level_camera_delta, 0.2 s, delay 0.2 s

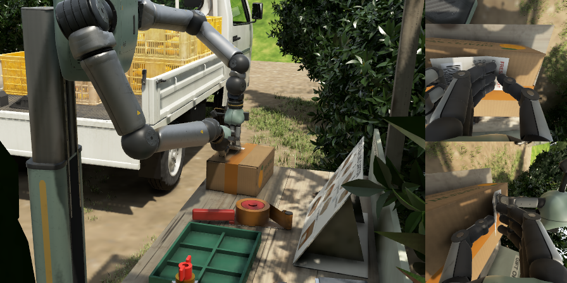R 69 530 1777, 29 46 84, 16 -89 44, 8, tips 0 -12 144, 23 9 145, 0 13 147, -23 9 145. L 100 550 1861, 1 100 4, 33 -4 94, 2, tips 0 11 145, 23 -9 146, 0 -9 146, -23 -9 146. Base. Camera 683, 1 28 96, 100 -3 0

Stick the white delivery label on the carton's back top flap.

R500498499500500500546t500469499i500522502m500518500r500522502 L500505501500500500503t500501500i500497502m500498502r500498501 B500500500
